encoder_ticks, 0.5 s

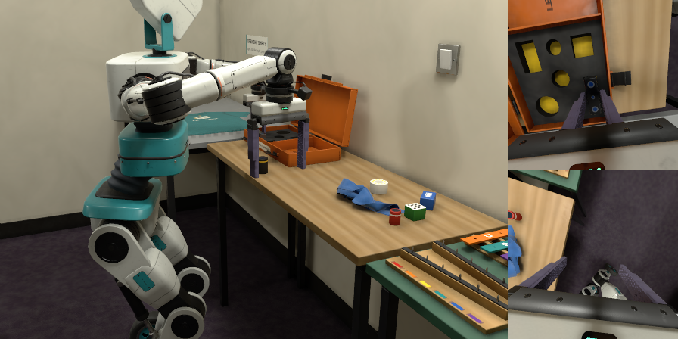R joints 114 71 -99 109 -78 101 -81, 400 -361 189, 0 0 -100, -87 -50 0, 128. L joints 84 86 -90 80 91 -84 -75, 382 603 48, 0 0 -100, -93 -37 0, 34. Torso joints 297. Base. Camera 314 -1599 576, 2 95 -30, 100 -2 -1
3349,2859,923,3293,1161,3197,1124,128,3007,3032,1020,2956,3083,1092,1191,34,297,0,0,2048

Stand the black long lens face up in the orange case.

3349,2859,923,3293,1161,3197,1123,128,3030,3037,1050,2966,3075,1039,1197,34,297,0,0,2048
